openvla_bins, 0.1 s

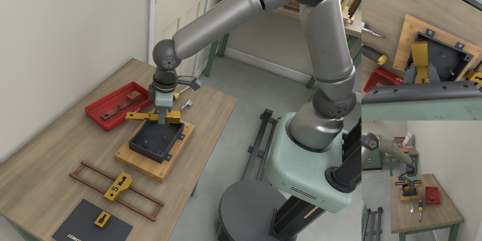R -60 -13 803, -12 69 71, 2 72 -69, 26. Camera 665, 12 -69 -72

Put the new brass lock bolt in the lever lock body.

128 128 128 132 98 98 0
